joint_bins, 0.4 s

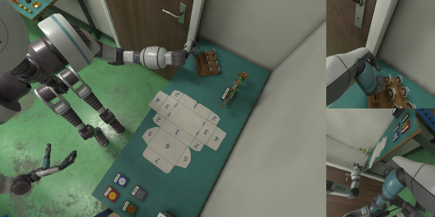R joints -6 80 -30 120 164 -46 -38, 236 -210 85, -56 83 -3, 81 53 -26, 119, tips 21 -14 152, 30 130 154, 6 130 155. L joints 4 21 47 107 -25 -81 130, 279 890 69, 40 67 -62, 87 -49 3, 6, tips 24 -40 133, 27 -77 135, 9 -54 93. Torso joints 481. Base. Camera 739 139 1183, -26 22 -94, 67 75 0

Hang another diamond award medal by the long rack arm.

128 128 128 128 128 128 128 255 128 128 128 128 128 128 128 128 128 134 133 126 116 125 133 129 12 128 128 128 128 128 128 128 128 128 128 128 128 128
